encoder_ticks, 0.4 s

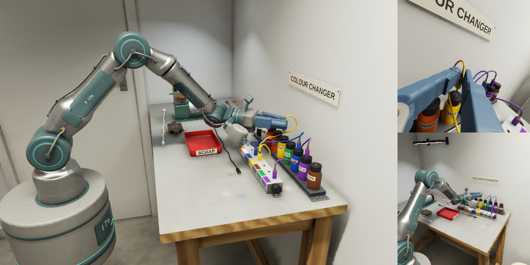R joints -21 40 98 51 -59 149, 797 117 142, 93 -36 -3, -36 -93 0, 8. Torso joints 36. Base. Camera 577 -801 506, -7 92 -39, 100 6 -4
1808,2507,3165,2631,1373,3743,8,36,0,0,2048

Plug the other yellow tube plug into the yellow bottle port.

1810,2513,3168,2625,1368,3751,0,36,0,0,2048
